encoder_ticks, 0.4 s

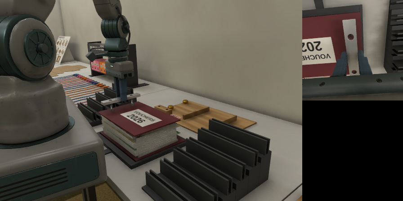R joints -42 23 -4 134 3 23 28, 336 222 131, 0 0 -100, -13 99 -1, 21. Torso joints 560. Base. Camera 73 -509 364, 43 85 -31, 88 -47 -5
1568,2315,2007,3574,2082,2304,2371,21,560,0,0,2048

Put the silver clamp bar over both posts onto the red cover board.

1591,2340,2023,3574,2093,2278,2353,0,560,0,0,2048
